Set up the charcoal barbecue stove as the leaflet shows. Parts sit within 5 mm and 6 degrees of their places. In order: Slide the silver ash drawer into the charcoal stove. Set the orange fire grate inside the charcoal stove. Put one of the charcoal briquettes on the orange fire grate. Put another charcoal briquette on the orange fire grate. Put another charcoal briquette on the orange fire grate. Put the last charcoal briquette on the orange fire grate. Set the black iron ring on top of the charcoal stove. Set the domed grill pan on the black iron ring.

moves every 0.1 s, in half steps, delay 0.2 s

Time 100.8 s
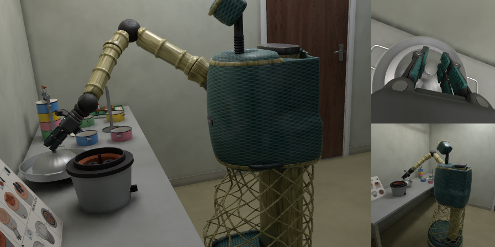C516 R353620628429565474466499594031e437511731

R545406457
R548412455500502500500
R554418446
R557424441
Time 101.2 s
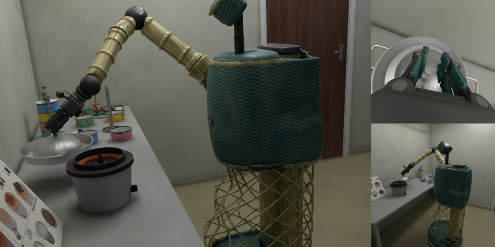C516 R361600620429565475466499594031e447497726

R564432437
R565438435499500501500
R567446434
R570454431
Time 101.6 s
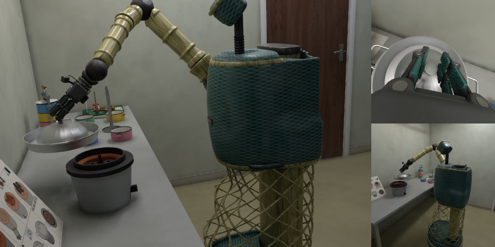C516 R372587609429566475467499594031e454490720

R574462427
R575472426
R577484424500500500500e533476430
R577494424
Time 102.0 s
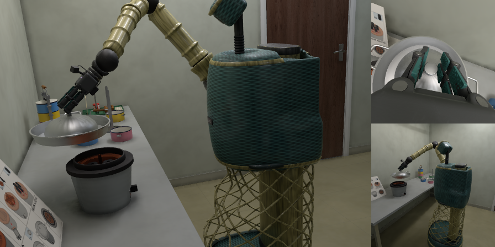C516 R389576592428565475467499594031e462482707

R577504424
R575514428
R564518439500500500500
R551518452
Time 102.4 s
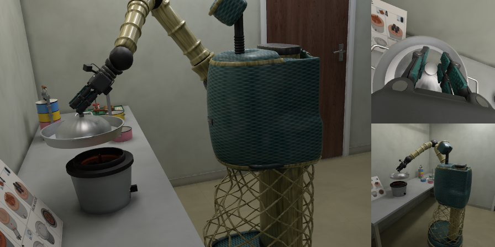C516 R403576578428565476468499595031e467479695

R535514467
R522510479
R516506485
R513504488
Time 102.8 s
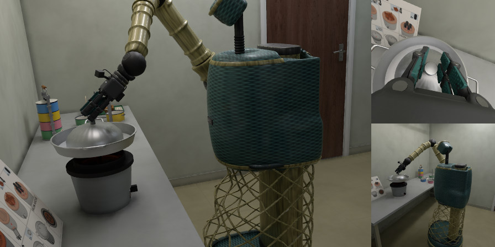C516 R414580567428565476468499595031e470479683

R510502493
hold
hold
hold
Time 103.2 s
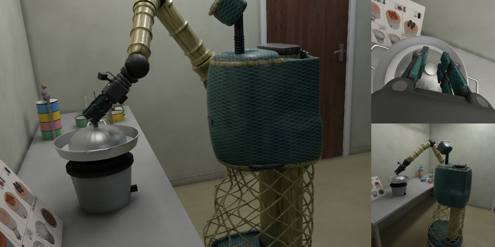C516 R417582565428565476468499595031e471479680

hold
R500510500
R499522501499500499500
R497528503
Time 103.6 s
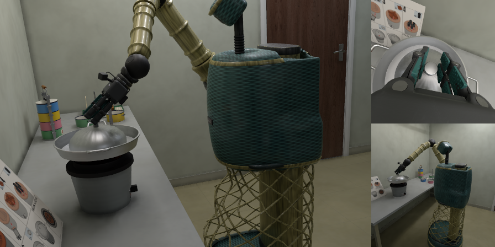C516 R417582565428565476468499595031e471479680

R499528501
R503526500
R504526499
R503526500
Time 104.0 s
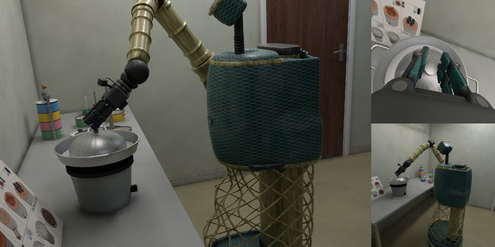C516 R416589565428565475467500595031e468482677

R501524501
R501518501
R503510500
hold
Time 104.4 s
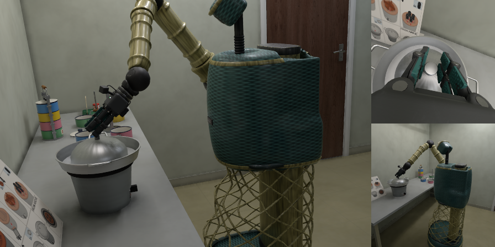C516 R416594565428565475468500595031e467483675

hold
R500508500499500499525
hold
hold
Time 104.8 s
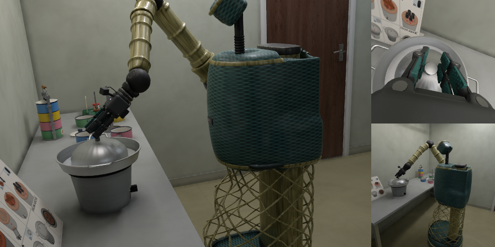C516 R416595565428565475468500595031e467484675

hold
hold
hold
hold
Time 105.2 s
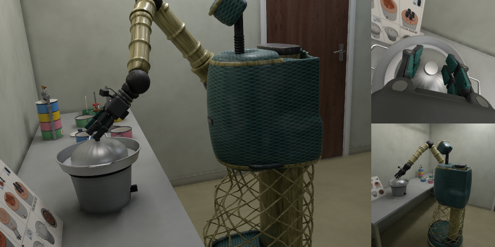C516 R416596565429565475468501595056e466484675

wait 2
R508488503
R518474505e522482509
R532454511
R543440517
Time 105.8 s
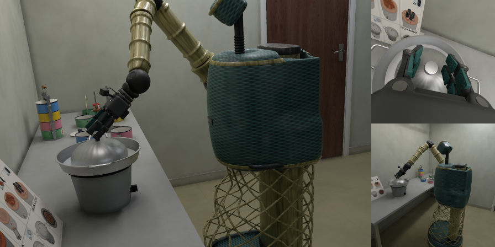C516 R417594565429565475468501595056e468482676

R549432528
R551432540
R554434554
R556436562e523478588
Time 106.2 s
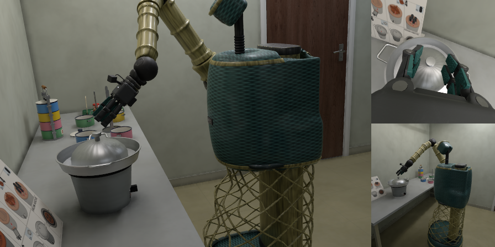C516 R425583569429565475467501595056e474477682

R553438565e500492596
R545444562e485504592
R533458546e474512571
R523472530e483510546
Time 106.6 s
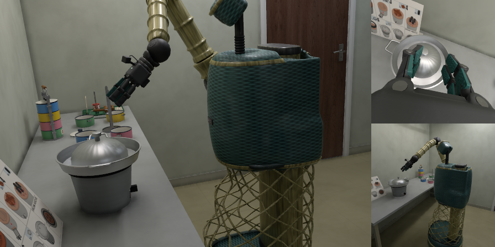C516 R438568583428565474467501595056e478472705

R514484517e499504525
R510492510e504500513
R504496504
hold
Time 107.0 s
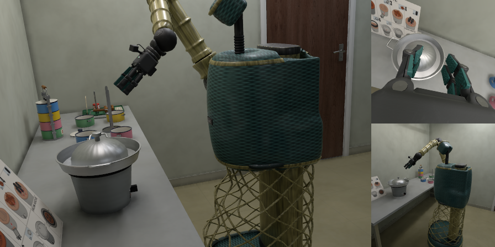C516 R442562589429565475467501595056e477473712

hold
R501500499
hold
hold
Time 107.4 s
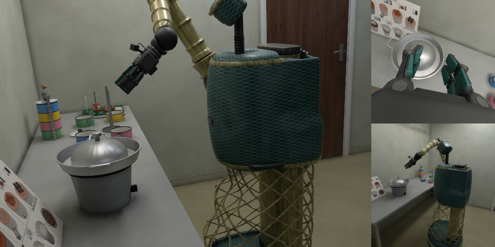C516 R443562589429565475468501595056e477473713

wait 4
R500502500
hold
hold
hold
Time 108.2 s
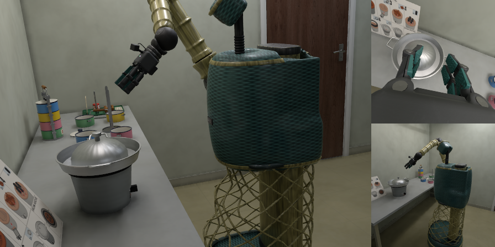C516 R443562589429565475468501595056e477473713

hold
hold
hold
hold
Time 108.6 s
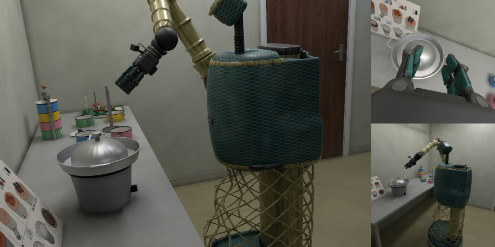C516 R443562589429565475468501595056e477473713

hold
hold
hold
hold
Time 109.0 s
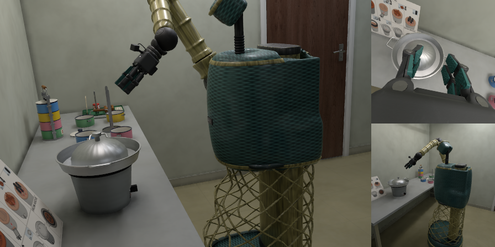C516 R443562589429565475468501595056e477473713

done
